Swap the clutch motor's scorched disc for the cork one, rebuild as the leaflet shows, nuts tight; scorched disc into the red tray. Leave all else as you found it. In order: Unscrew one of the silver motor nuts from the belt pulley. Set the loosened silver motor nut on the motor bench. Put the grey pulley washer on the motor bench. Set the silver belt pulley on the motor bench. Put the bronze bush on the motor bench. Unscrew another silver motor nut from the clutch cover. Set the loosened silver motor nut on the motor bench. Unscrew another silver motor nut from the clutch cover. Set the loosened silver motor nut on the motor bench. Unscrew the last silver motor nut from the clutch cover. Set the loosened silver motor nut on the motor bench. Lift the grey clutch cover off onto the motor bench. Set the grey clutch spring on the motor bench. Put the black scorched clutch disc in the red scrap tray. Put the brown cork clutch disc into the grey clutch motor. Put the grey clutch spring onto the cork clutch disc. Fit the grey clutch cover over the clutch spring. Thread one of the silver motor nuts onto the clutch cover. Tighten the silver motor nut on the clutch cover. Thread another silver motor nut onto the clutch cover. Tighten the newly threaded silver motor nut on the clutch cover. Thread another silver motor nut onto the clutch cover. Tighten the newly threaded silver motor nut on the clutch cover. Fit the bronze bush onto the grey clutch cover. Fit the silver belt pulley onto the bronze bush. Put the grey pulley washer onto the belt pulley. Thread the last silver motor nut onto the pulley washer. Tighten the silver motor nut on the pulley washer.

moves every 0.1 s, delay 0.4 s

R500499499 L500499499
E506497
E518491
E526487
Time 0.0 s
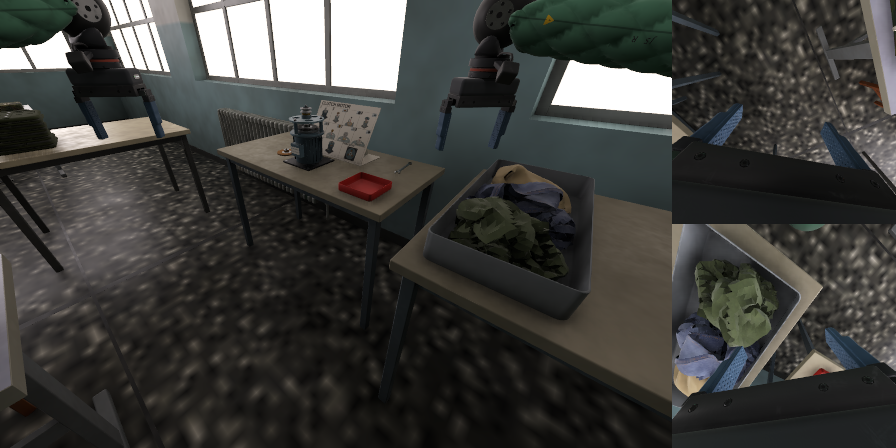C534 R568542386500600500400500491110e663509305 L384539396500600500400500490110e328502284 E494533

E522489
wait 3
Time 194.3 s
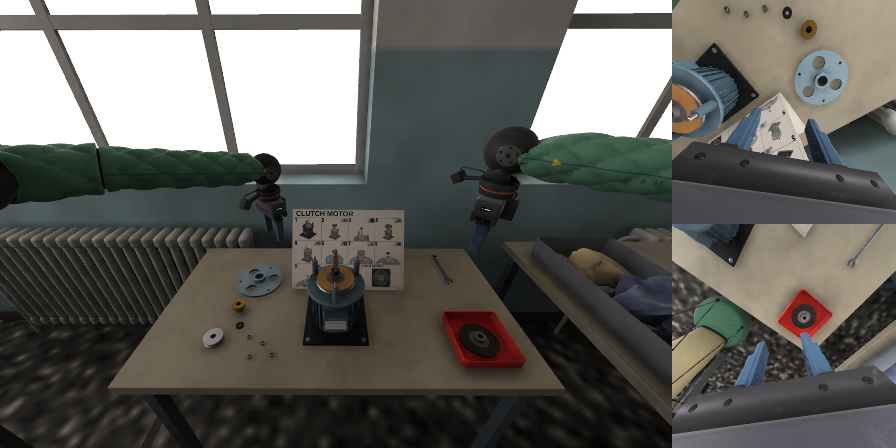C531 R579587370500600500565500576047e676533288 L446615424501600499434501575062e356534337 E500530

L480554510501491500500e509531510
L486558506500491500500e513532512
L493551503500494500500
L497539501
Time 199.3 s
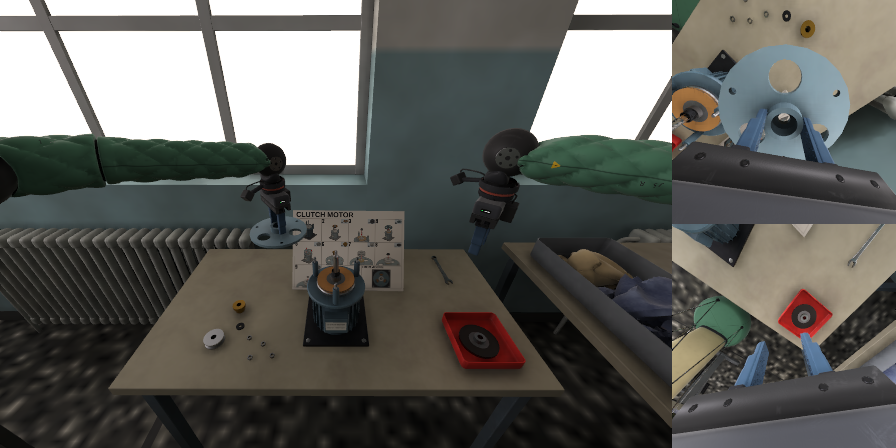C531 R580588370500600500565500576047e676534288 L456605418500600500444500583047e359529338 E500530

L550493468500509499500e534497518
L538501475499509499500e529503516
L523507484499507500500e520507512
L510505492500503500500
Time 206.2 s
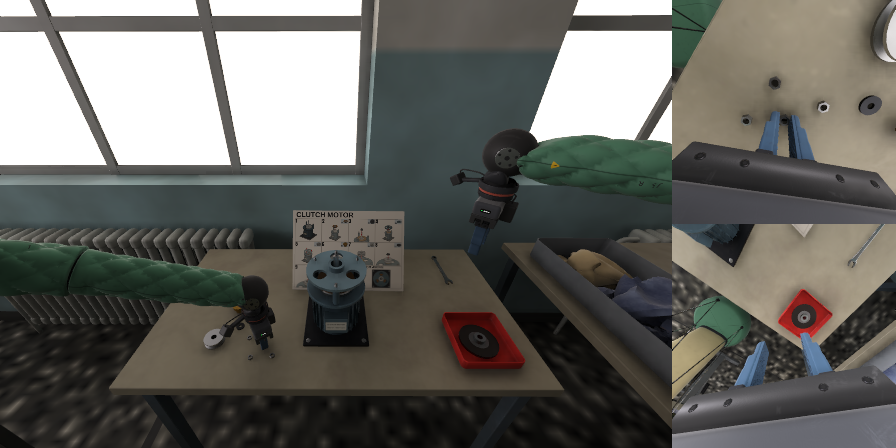C531 R580588370500600500565500576047e676534288 L443678370500600500449500586012e340563326 E500530

L500485499
L500469499500498500500e498485499
Re497500506 L499452499500490500500e495478495
L500440499499480500500e493477492
L503435501499474500500e494475493
L506436502500472500500e499475497
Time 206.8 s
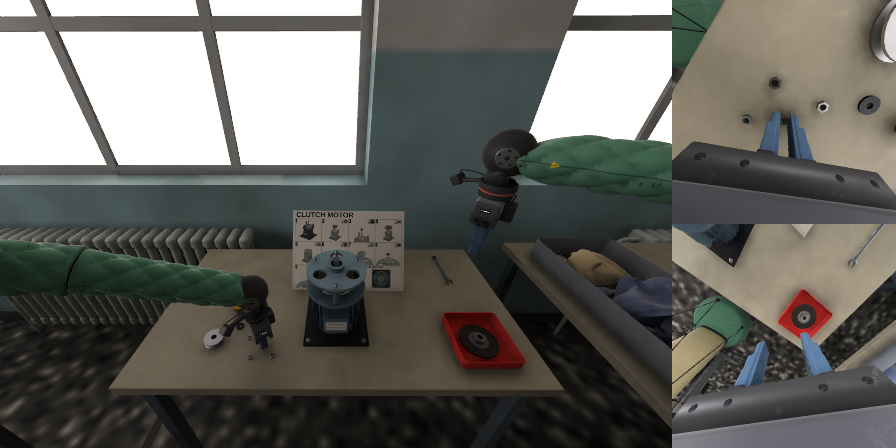C531 R580588370500600500565500576047e676534288 L443676370500600500449500586012e340562325 E500530

L511438505500471500500e504475502
L518437508500469500500e512474509
L525443510499470500500e521475517
L532447514499470500500e528474523
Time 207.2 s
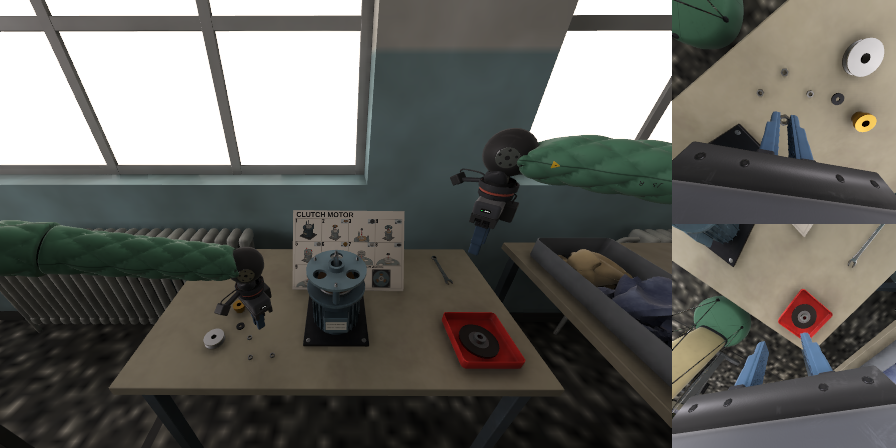C531 R580588370500600500565500576047e677534288 L443651370500600500428500569012e336551321 E500530

L541454518500470500500e537476530
L548463521500470500500e543480534
L552474522500470499500e549485536
L555481524501470499500e553489536
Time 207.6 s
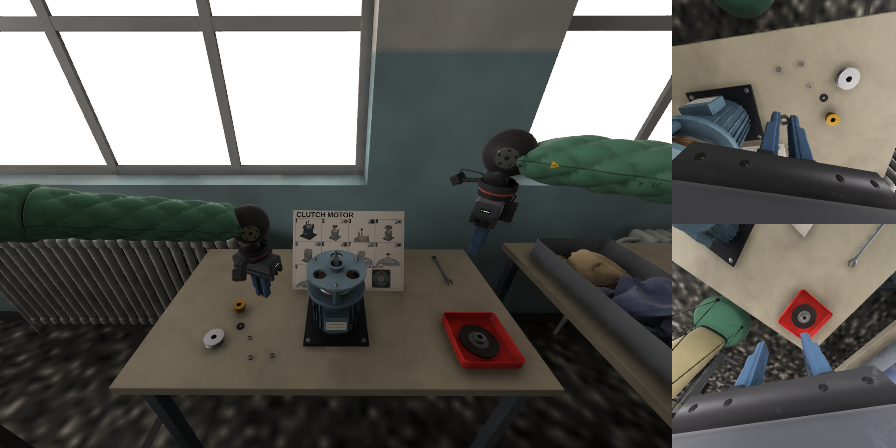C531 R580588370500600500565500576047e677534289 L451625374500600500405500530012e339539323 E500530

L555485524501471500500e555491534
L557486525501470500500e560492533
L556487524501470499500e558492528
L554488523501471499500e558495525
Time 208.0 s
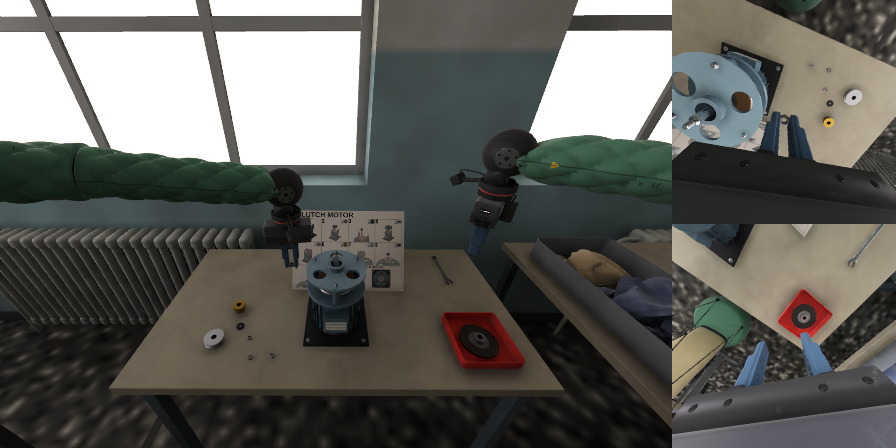C531 R580588370500600500565500576047e676534289 L468610382500600499401500490012e357528336 E500530

L547494521501471499500e554499521
L537503516501470499500e545503517
L521517509501470499500e531509513
L505528503500471500500e517513509
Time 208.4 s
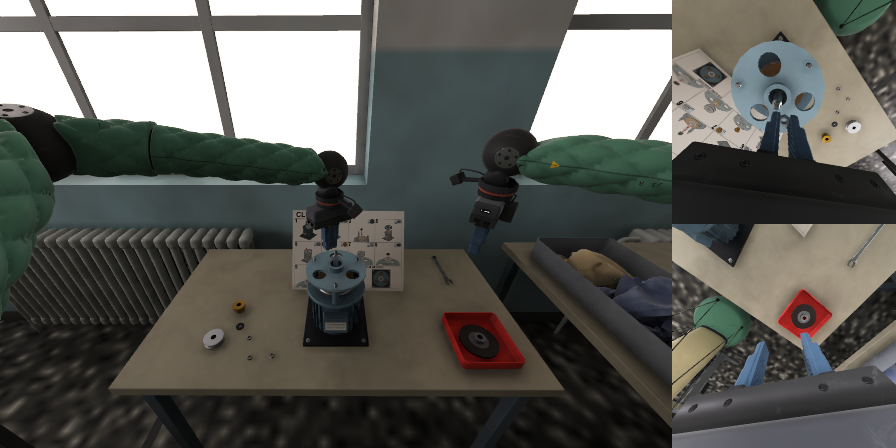C531 R579588370500600500565500576047e676533288 L494604393499600500415499447012e381522349 E500530

L497532499500474500500
L498526499501479499500
L499516499501488500500
L499504499500496500500
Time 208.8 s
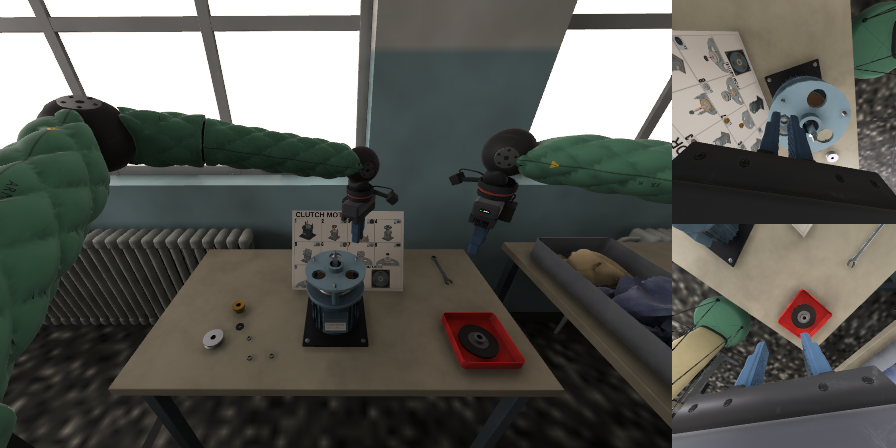C531 R579588370500600500565500576047e675533288 L513604401500600500448500415012e398521355 E500530

L499498498
hold
hold
hold
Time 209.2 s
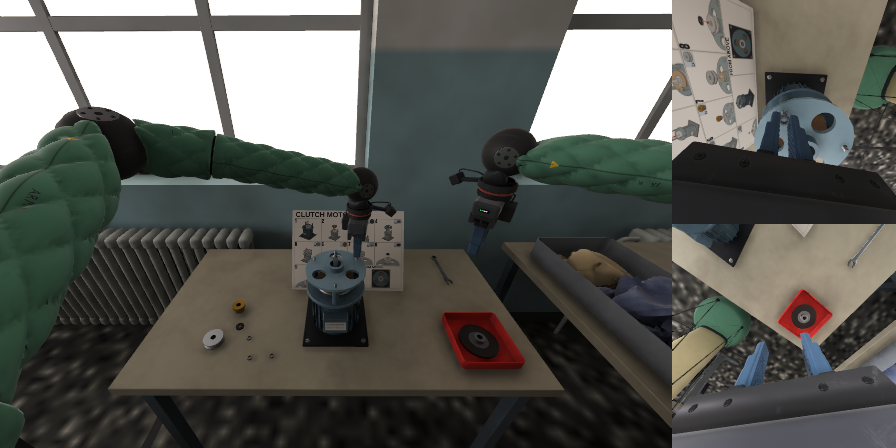C531 R579588370500600500565500576047e676533288 L514617402500600500482500402012e400525356 E500530

L498499499
hold
L498498499
hold
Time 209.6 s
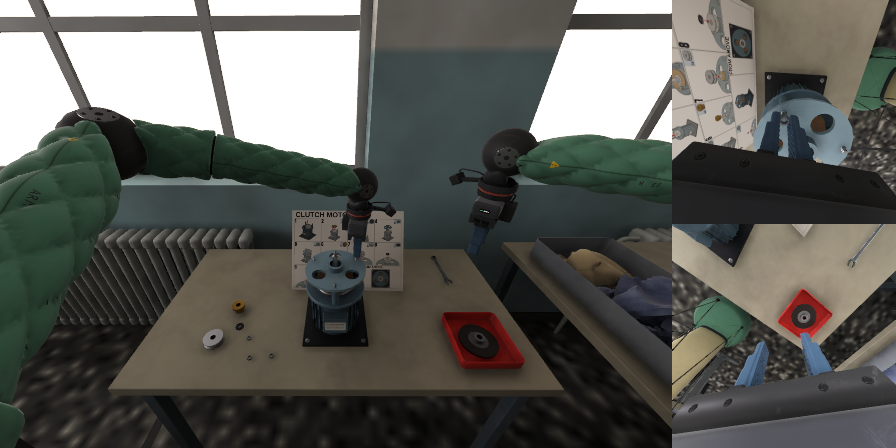C531 R579588370500600500565500576047e675533288 L513617401500600500482500402012e400525356 E500530

hold
hold
L499500499
L499502499
L499505498
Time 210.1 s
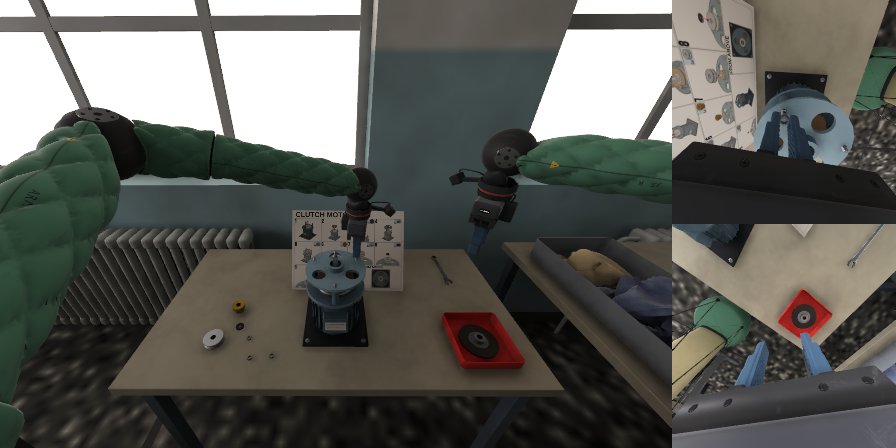C531 R579588370500600500565500576047e676533288 L513617402500600500482500402012e400525356 E500530

L499507498
L499507499
L499505499
L499502499
hold
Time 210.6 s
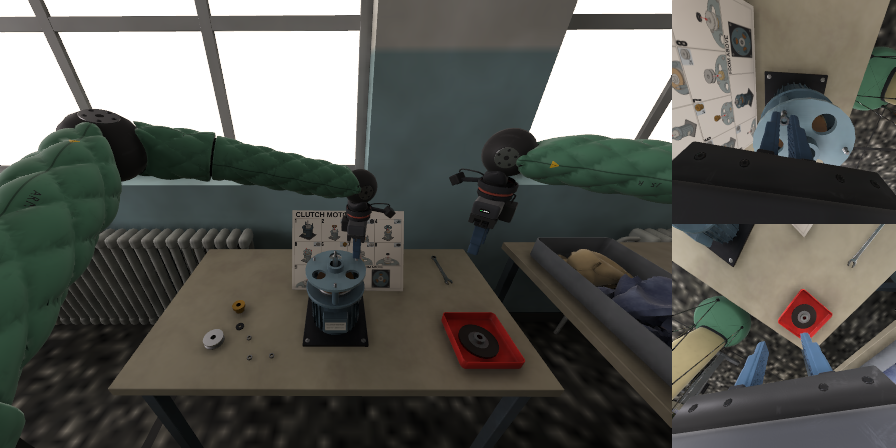C531 R579588370500600500565500576047e676533288 L513618401500600500482500402012e400526357 E500530

hold
L499499499500523500500e505507503
L499499499500546500500
L499499499500553500500e502516504
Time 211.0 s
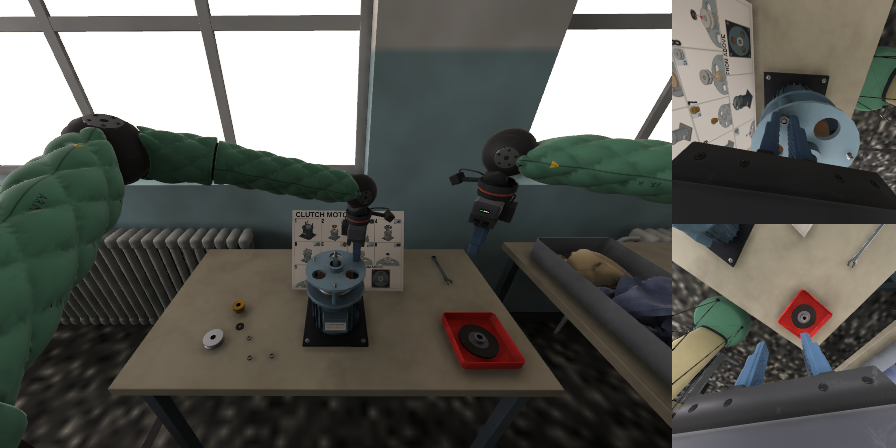C531 R579588370500600500565500576047e675533288 L513621401500600500482500402012e400528357 E500530

L499499498500554500500
L499499498500555500500e502516504
L499499498500554500500
L499499498500555500500e504514504
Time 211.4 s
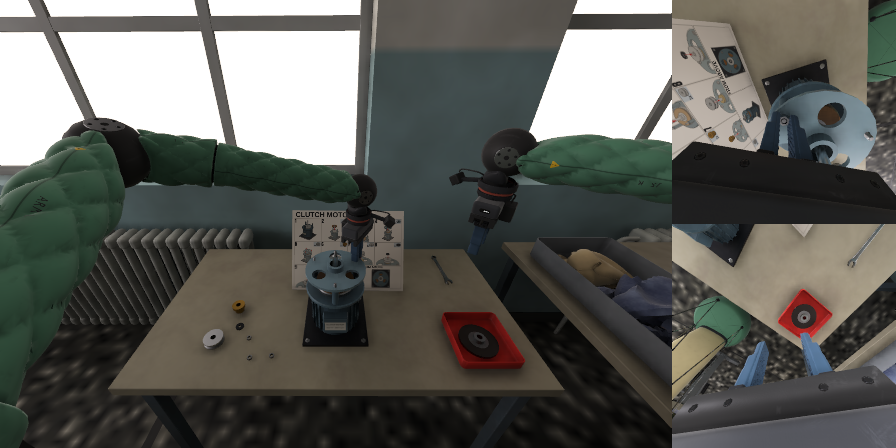C531 R579588370500600500565500576047e675533288 L513621402500600500442500419012e399529357 E500530

L498499498500555500500
L498499498500554500500e502513503
L498499498500554500500
L498499498500553501500e506513504
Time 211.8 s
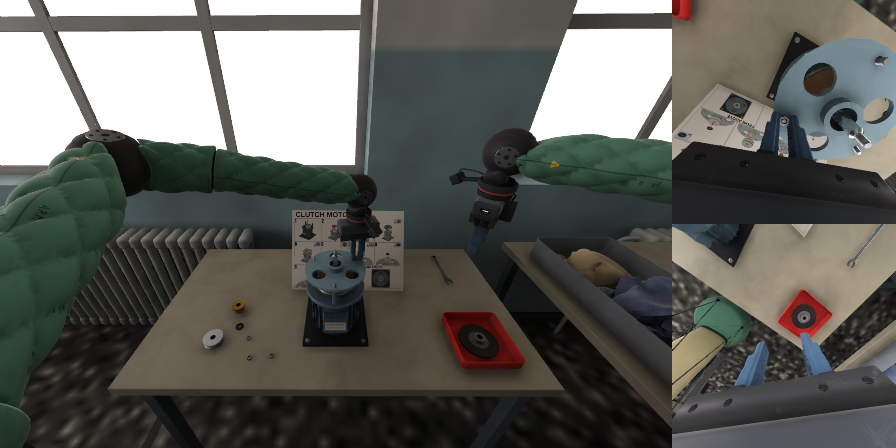C531 R579588370500600500565500576047e675533288 L513621401500600500402500478012e398534358 E500530

L498499498500555501500
L498499498500554501500e505511503
L498499498500553500500
L498499499500554500500e505510503
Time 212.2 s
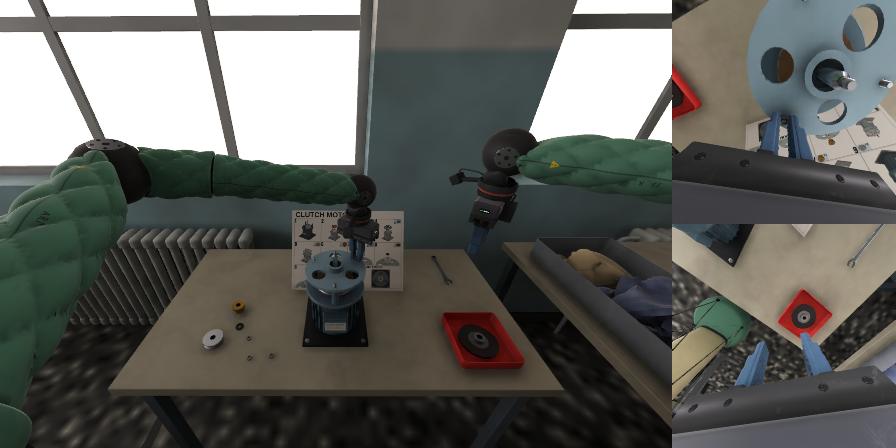C531 R579588370500600500565500576047e675533288 L513621401501600500418500558012e396538358 E500530

L498499499500554501500
L498499499500554501500e505511503
L498499499500554500500e506509503
L498499499500554500500
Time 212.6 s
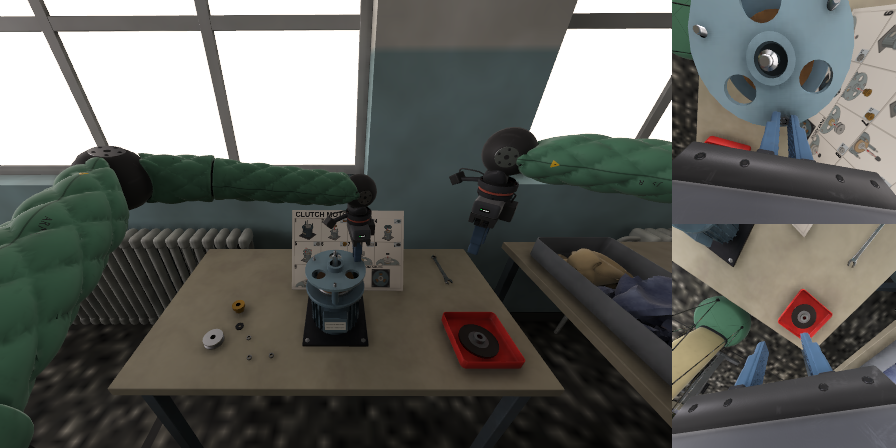C531 R579588370500600500565500576047e675533288 L513621401501600500498500600012e395541358 E500530

L498499499501555500500e506510503
L498499499501555500500
L498499499500555500500e504508502
L498498499500555500500
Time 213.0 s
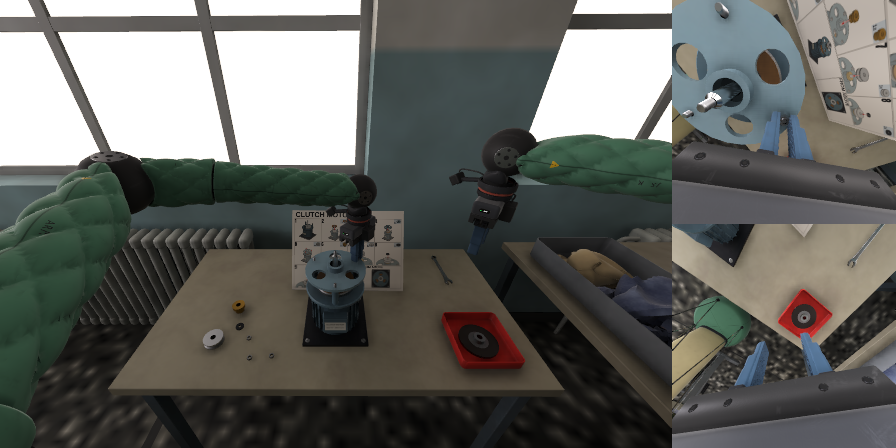C531 R579588370500600500565500576047e675533288 L513621401500600499572500569012e395543359 E500530

L498498499501554501500e507507503
L498498499501552500500
L499498499500536500500
L498498499500514500500
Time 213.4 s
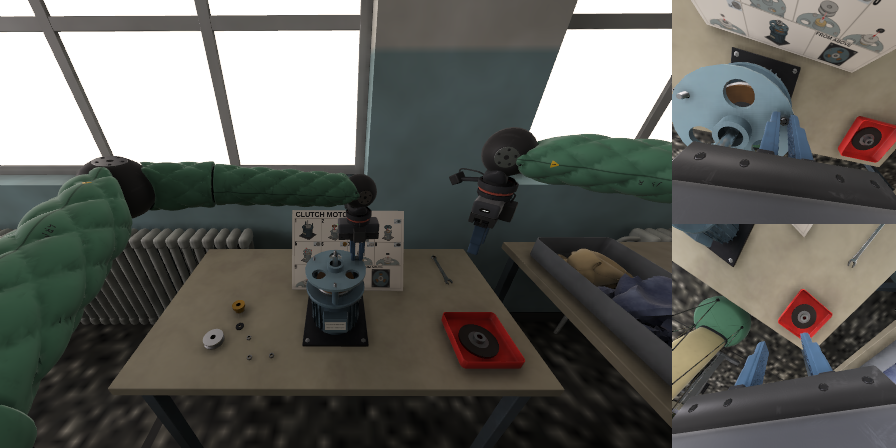C531 R579588370500600500565500576047e675533288 L513621401500600499600500492012e395545359 E500530

L499498499500503500500
hold
hold
L499498499500499500510
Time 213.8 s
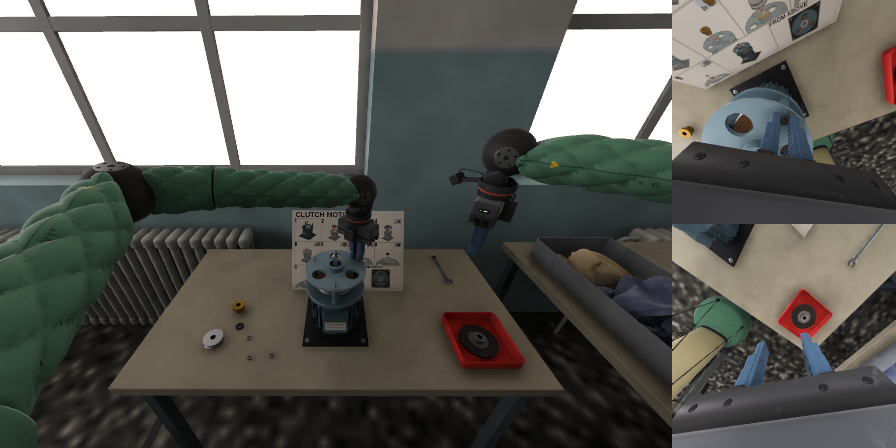C531 R579588370500600500565500576047e675533288 L513621401500600500577500436012e395548359 E500530

L499498499500499500508
hold
hold
L499499499500499500500
L499499499500482500500e507498502
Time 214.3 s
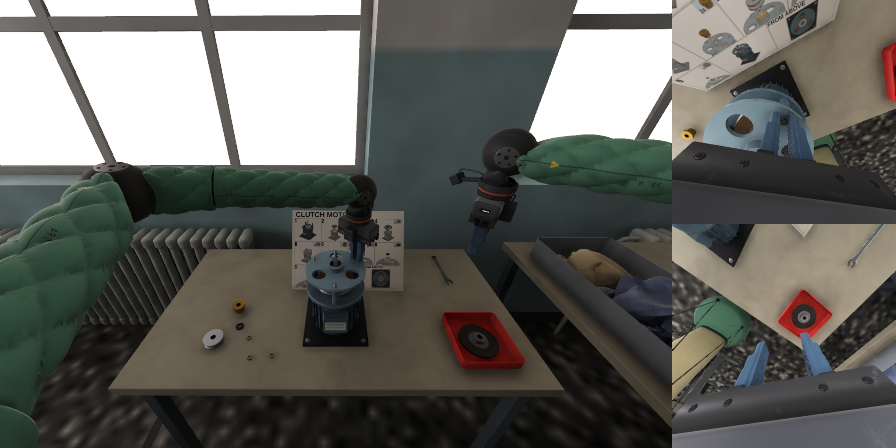C531 R579588370500600500565500576047e675533288 L513621401500600500576500435012e395548359 E500530

L499499499500460500500
L499498499500449500500
L499498499500446500500e506501502
L499498499500446500500
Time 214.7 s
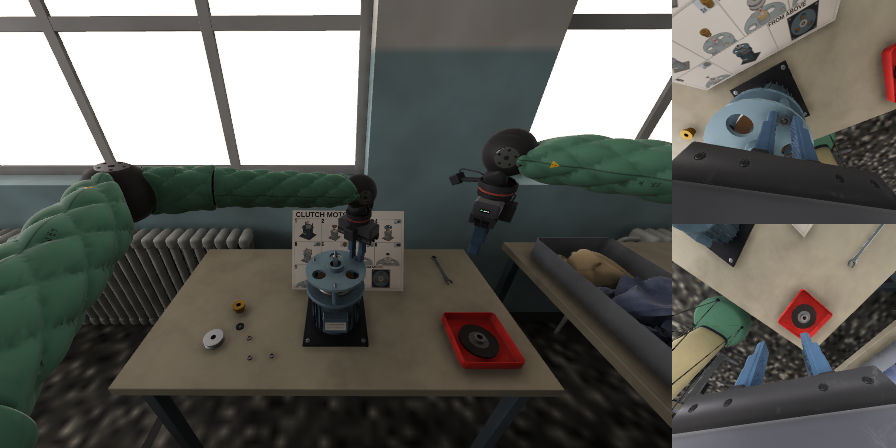C531 R579588370500600500565500576047e676533288 L513621401500600500577500436020e395548359 E500530

L499498499501445500500e507497502
L499499499500446500500
L499498499500447500500e507499502
L499499498500446500500
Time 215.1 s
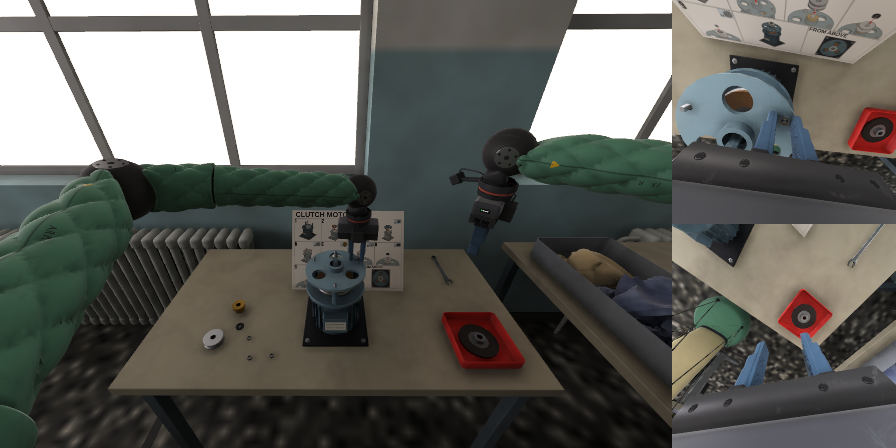C531 R579588370500600500565500576047e676533288 L513621401500600499600500490020e395546359 E500530

L499497498500446500500e508496502
L499498499500445500500
L499498499500445500500e507499502
L499499499500446500500
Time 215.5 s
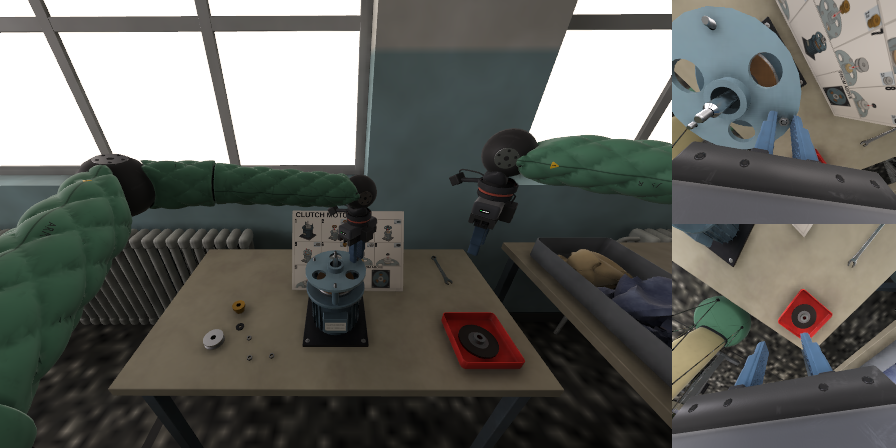C531 R579588370500600500565500576047e676533288 L513621402500600500566500575020e396544359 E500530

L499498499500447500500e505497501
L499499499500446499500
L499498499500445500500e508497502
L498498499500446500500
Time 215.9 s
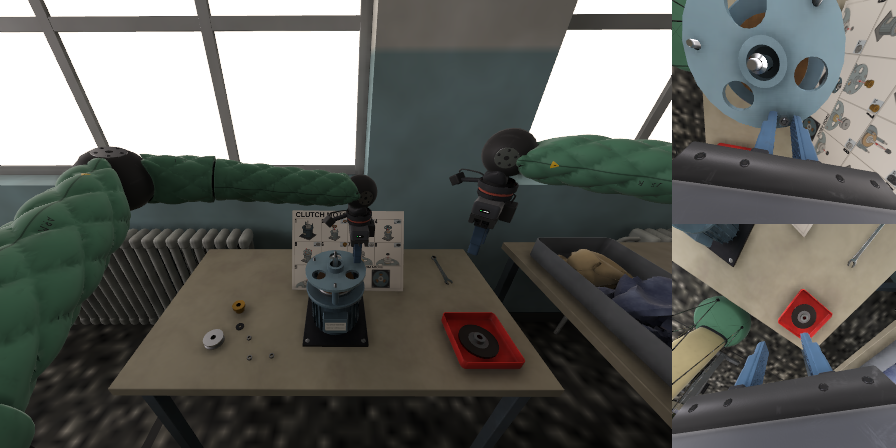C531 R579588370500600500565500576047e676533288 L513621401500600500489500599020e396541359 E500530

L499497499501446500500e506496501
L499499499500446500500e507495501
L499499499500446500500
L499498499500445499500e509496502
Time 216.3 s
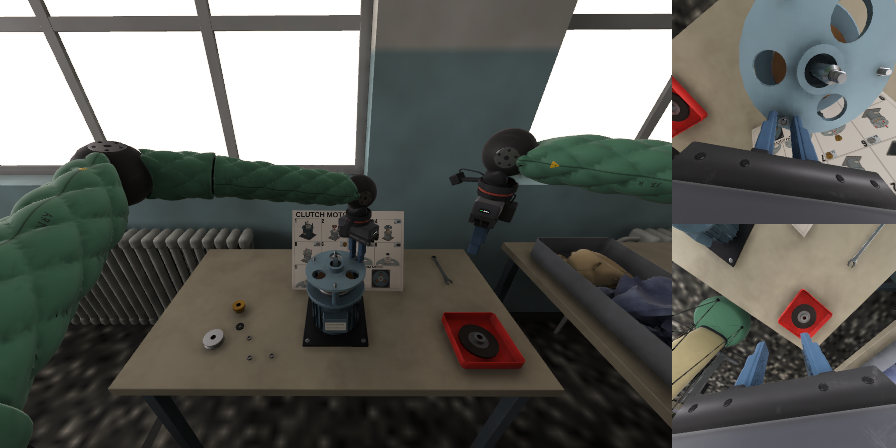C531 R579588370500600500565500576047e676533288 L513621401500600500426500567020e397538358 E500530

L499498498500446499500
L499498498500447500500e509497502
L499499499500446500500
L499498499500447500480e509493501
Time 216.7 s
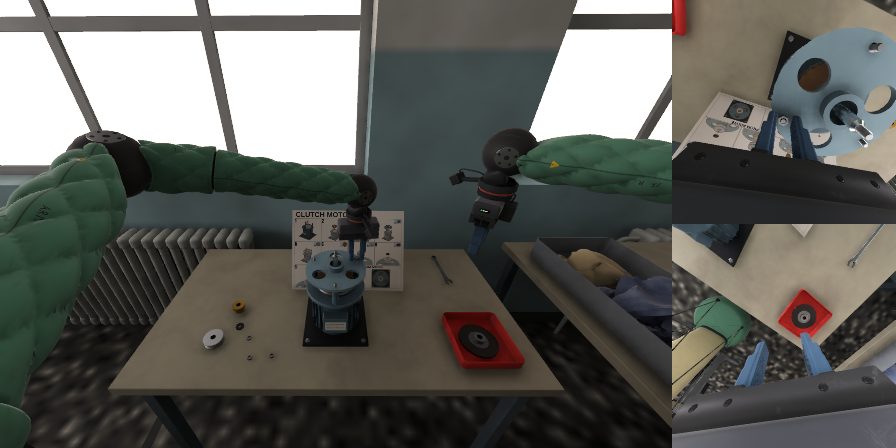C531 R579588370500600500565500576047e676533288 L513621402499600500402500480020e398534358 E500530

L499498499500461500500
L500498499501482500500
L499499499
hold
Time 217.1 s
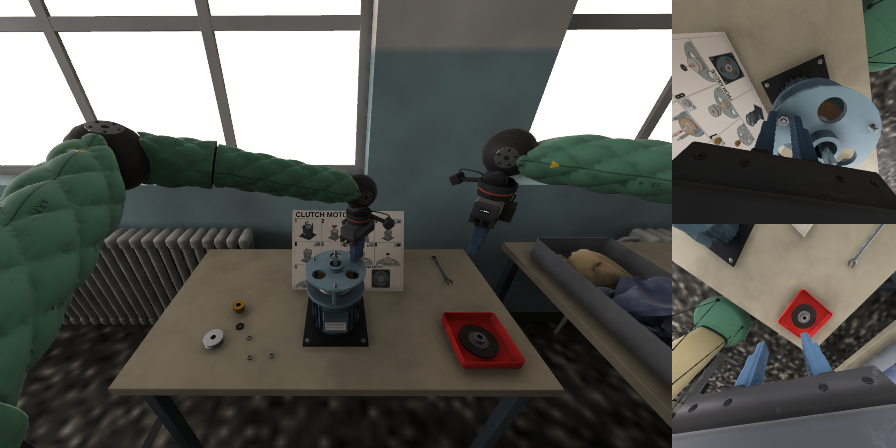C531 R579588370500600500565500576047e676533288 L513621402500600500449500414020e399530357 E500530

L499499499500515500500
L499499499500537500500e502515504
L499499499500550500500e502515504
L499499499500555500500
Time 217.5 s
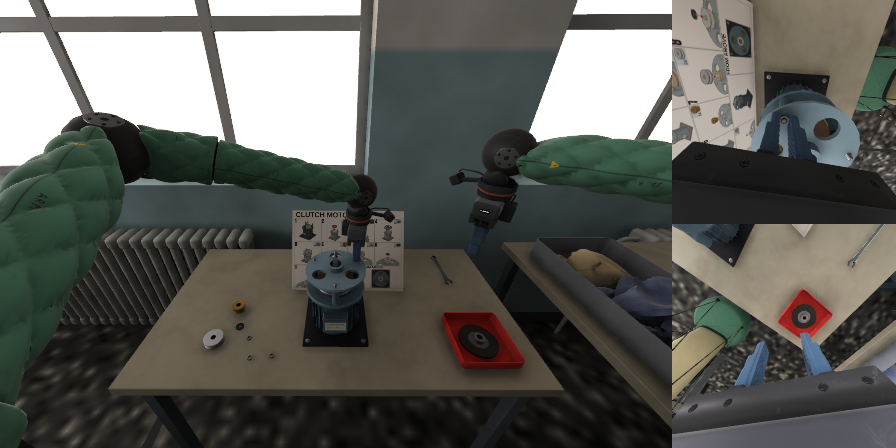C531 R579588370500600500565500576047e676533288 L513621402500600500482500402012e400527357 E500530

L499499498500554500500e502516504
L499499498500555500500
L499499498500553500500e504514504
L499499498499555500500
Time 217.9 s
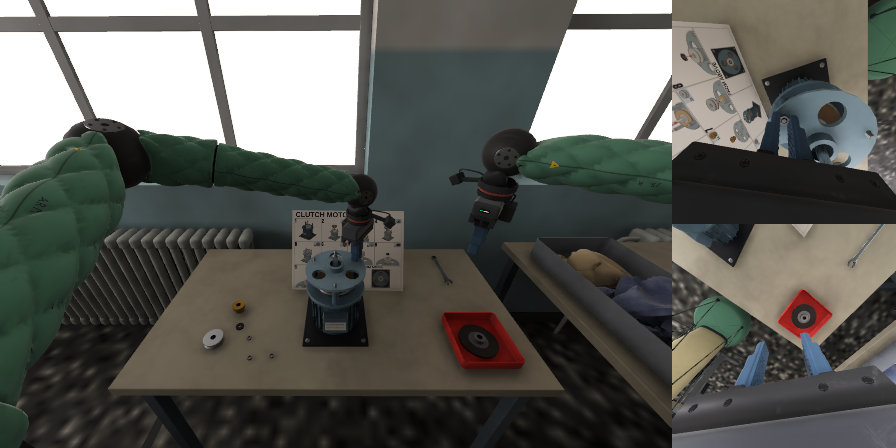C531 R579588370500600500565500576047e675533288 L513621402499600500439500421012e399530357 E500530

L499499498499554500500e502514503
L498499498500554500500
L498499498500554500500e504512503
L498499498500555500500
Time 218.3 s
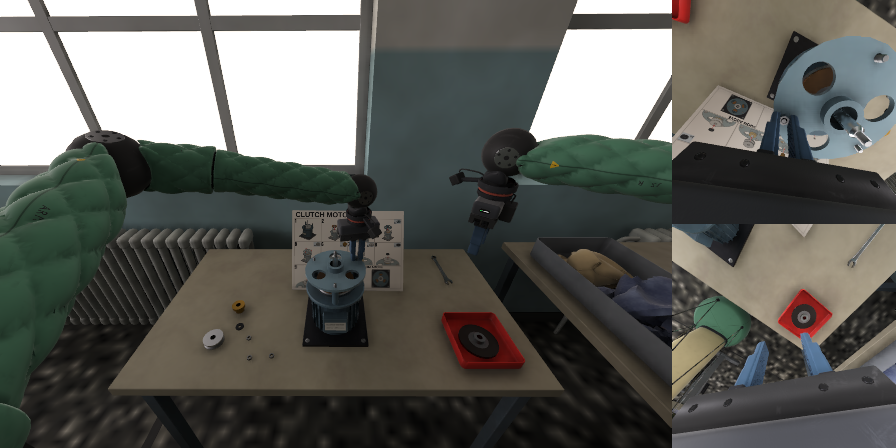C531 R579588370500600500565500576047e675533288 L513621401500600501400500491012e398534358 E500530

L498499498500554501500e504512503
L498499499500553501500
L498499499500553500500e505510503
L498499499500554500500
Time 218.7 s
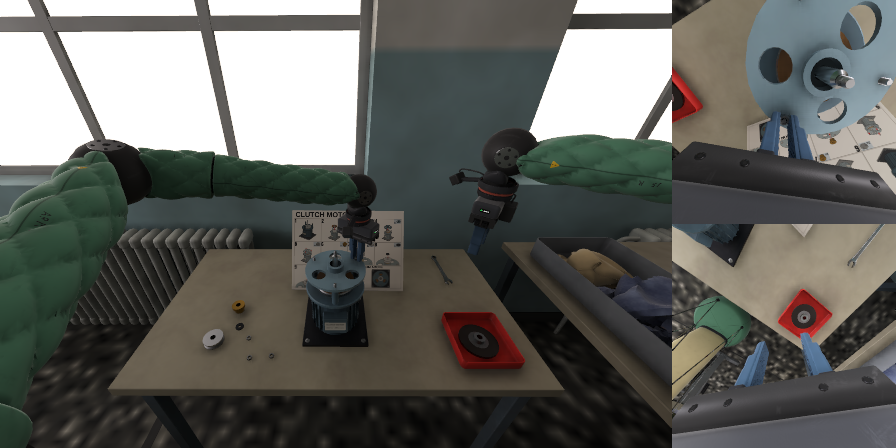C531 R579588370500600500565500576047e675533288 L513621401501600500427500568012e396538358 E500530

L498499499500554501500e505511503
L498499499500554501500e506509503
L498499499500554500500
L498499499500554500500e503510502
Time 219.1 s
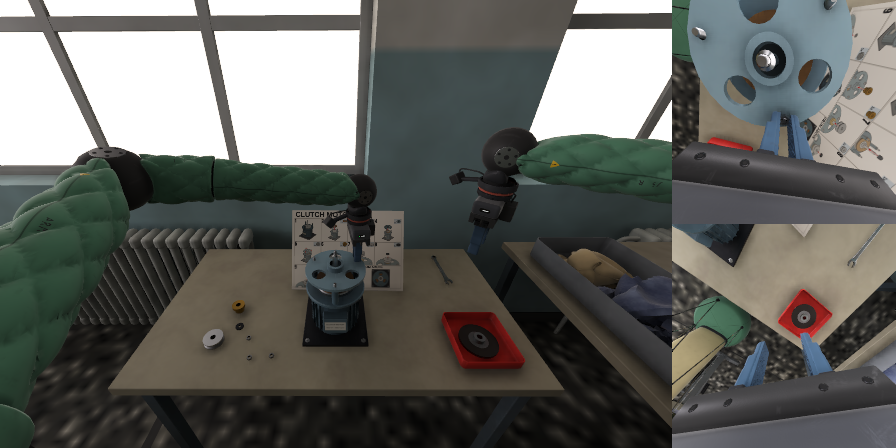C531 R579588370500600500565500576047e675533288 L513621401500600500490500600012e396541358 E500530

L498499499501554500500
L498499499501555500500e504507502
L498499499500554500500
L498499499500555500500e507507503
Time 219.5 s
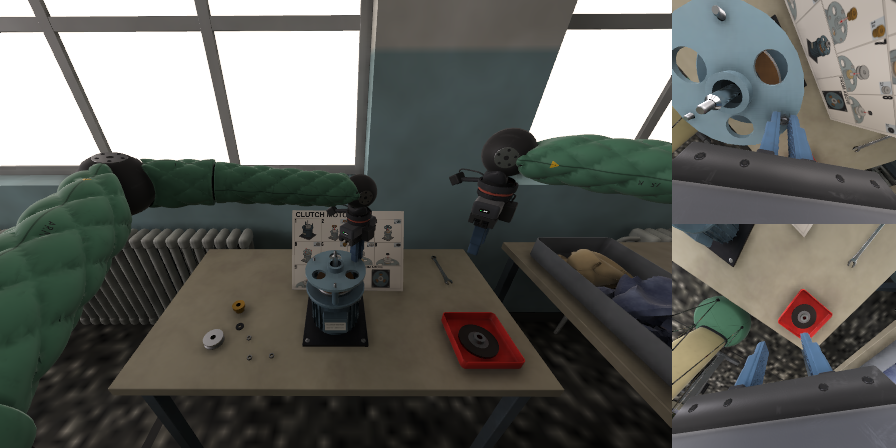C531 R579588370500600500565500576047e675533288 L513621401500600499574500567012e395544359 E500530

L498499499500553500500
L498499499501544500500
L498499499500523500500
hold
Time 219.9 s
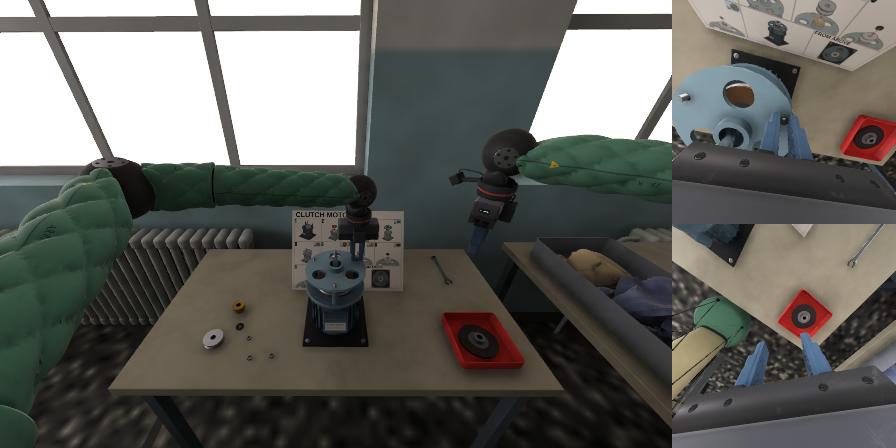C531 R579588370500600500565500576047e675533288 L513621401500600500600500501012e395546359 E500530

hold
L499499499500500500510
L499499499500500500508
hold
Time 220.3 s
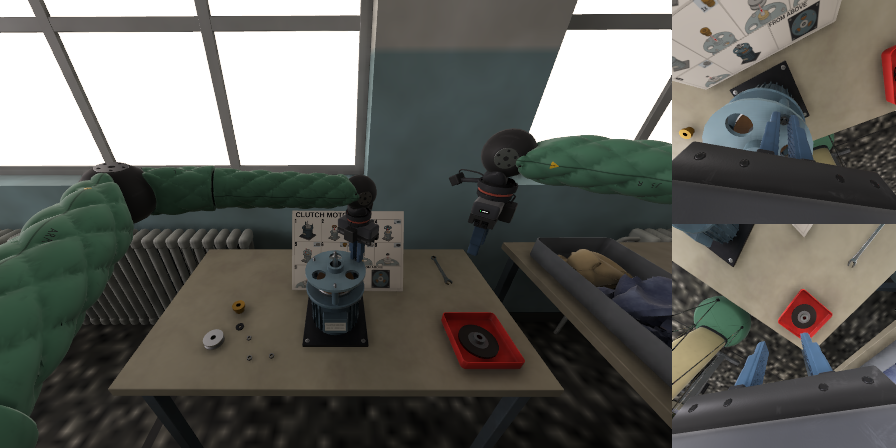C531 R579588370500600500565500576047e675533288 L513621401500600500577500436012e394548359 E500530

L499498499
L499498499501497500500
L499498499501479500500e507499502
L499498498500458500500
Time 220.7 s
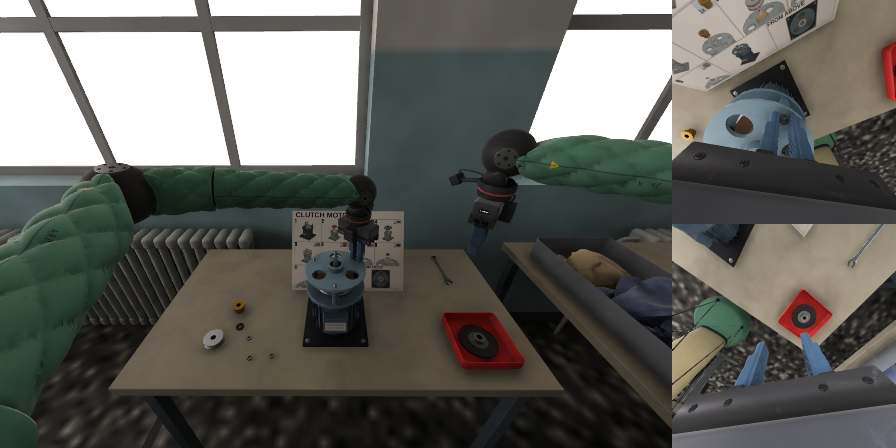C531 R579588370500600500565500576047e675533288 L513621401500600500576500435014e395548359 E500530

L499498498500448500500e507498502
L499499499500446500500
L500498499500446500500e506501502
L499499499500445500500e507499502
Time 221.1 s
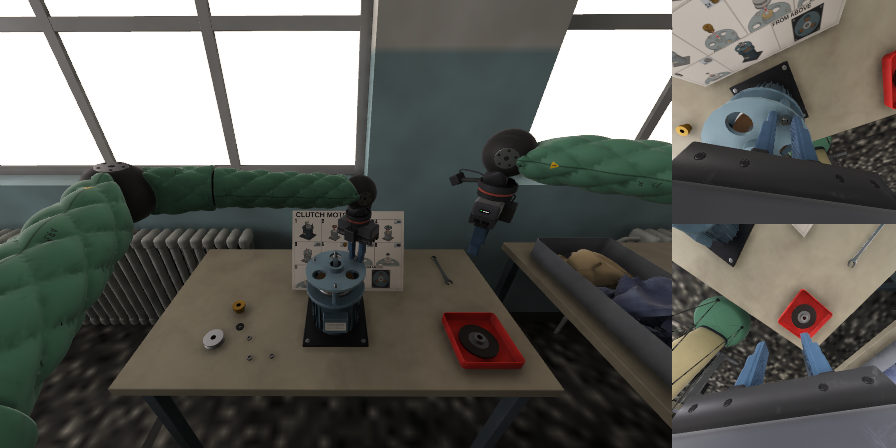C531 R579588370500600500565500576047e676533288 L513621402500600500584500446020e395547359 E500530

L499498500500446500500
L499498499500445500500e507499502
L499498498500445500500
L499498499500445500500e507498502
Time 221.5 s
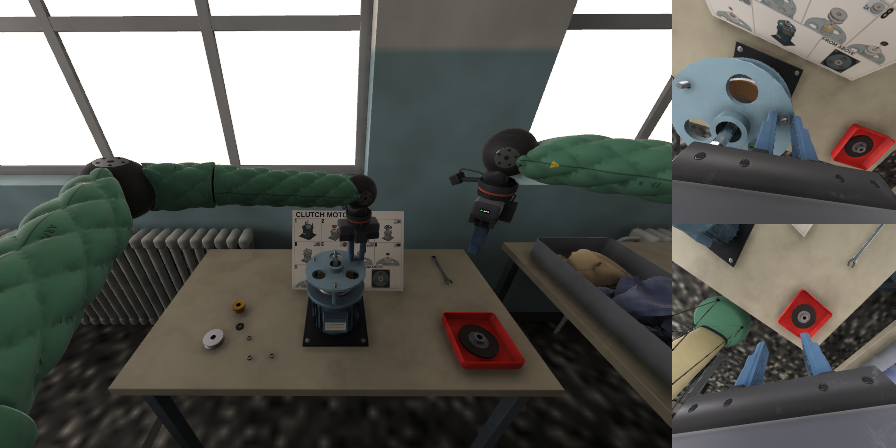C531 R579588370500600500565500576047e676533288 L513621401500600500597500524020e395545359 E500530

L499499499500445499500
L499498499501445500500e507498502
L498499499500446500500
L499498499500446500500e508497502
